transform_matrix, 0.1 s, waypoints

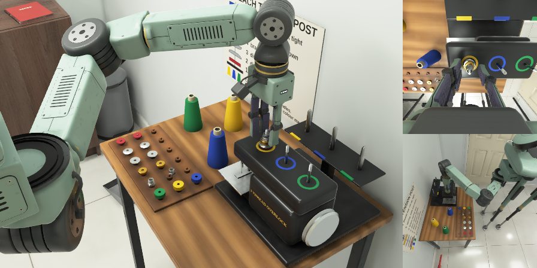R 700 49 181, 0 0 -100, -2 -100 0, 36. Base. Camera 220 -506 715, 40 70 -59, 85 -52 -3
matrix: 1.000 -0.019 0.001 0.700 -0.019 -1.000 0.001 0.049 0.001 -0.001 -1.000 0.181; gripper: 0.036
base: 0.000 0.000 0.000

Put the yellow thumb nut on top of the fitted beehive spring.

matrix: 0.993 0.121 0.001 0.699 0.121 -0.993 0.001 0.050 0.001 -0.001 -1.000 0.195
